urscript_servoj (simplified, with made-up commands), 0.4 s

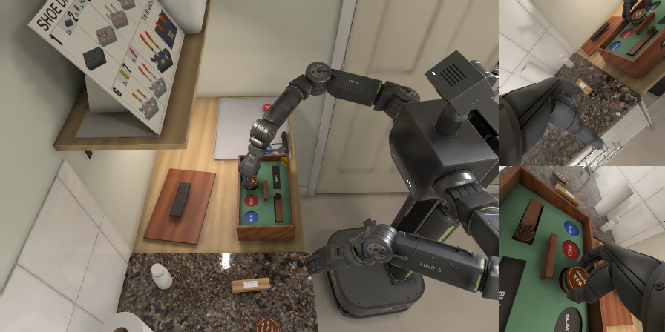R joints 99 33 -109 79 102 -42 -10, 629 -101 96, 5 -6 -100, 62 79 -2, 43, tips 13 10 105, 20 65 105, 5 66 105, -9 35 48, -18 35 43. L joints -15 118 17 124 91 -43 36, 468 285 191, 0 0 -100, -97 25 0, 81, tips 13 10 103, 18 -89 104, 3 -90 105, -11 -90 102, -24 -88 86. Torso joints 733. Base. Camera 705 624 1088, -6 -62 -78, -99 14 -3
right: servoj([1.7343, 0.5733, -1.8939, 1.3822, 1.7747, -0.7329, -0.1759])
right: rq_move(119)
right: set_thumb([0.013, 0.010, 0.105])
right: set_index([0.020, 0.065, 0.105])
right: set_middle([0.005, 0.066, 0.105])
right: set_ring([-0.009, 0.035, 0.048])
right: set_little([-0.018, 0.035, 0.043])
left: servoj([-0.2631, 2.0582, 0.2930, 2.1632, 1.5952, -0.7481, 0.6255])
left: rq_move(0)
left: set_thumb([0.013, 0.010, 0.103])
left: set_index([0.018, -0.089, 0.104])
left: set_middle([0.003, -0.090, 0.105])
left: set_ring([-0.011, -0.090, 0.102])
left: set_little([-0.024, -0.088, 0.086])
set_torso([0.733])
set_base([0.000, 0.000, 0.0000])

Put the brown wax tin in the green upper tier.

right: servoj([1.7229, 0.5607, -1.8975, 1.3781, 1.7676, -0.7330, -0.1642])
right: rq_move(165)
right: set_thumb([0.014, 0.030, 0.101])
right: set_index([0.019, 0.054, 0.104])
right: set_middle([0.005, 0.058, 0.103])
right: set_ring([-0.009, 0.035, 0.047])
right: set_little([-0.018, 0.034, 0.044])
left: servoj([-0.2623, 2.0579, 0.2927, 2.1637, 1.5949, -0.7484, 0.6259])
set_base([0.000, 0.000, -0.0001])
